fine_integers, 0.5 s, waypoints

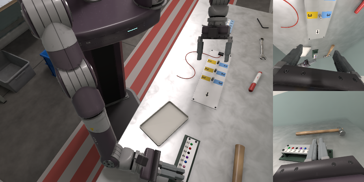R 620 10 61, 64 76 -11, 77 -64 3, 7. L 318 348 152, 56 -29 -78, 77 54 35, 94. Camera 674 -161 691, -52 25 -82, 44 90 -1
62001,1029,6057,-18009,-8770,-16354,728,31825,34754,15246,12551,21179,494,9400

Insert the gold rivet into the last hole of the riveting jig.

62000,1032,5857,-18065,-8777,-16306,714,31820,34774,15251,12552,21182,491,9400
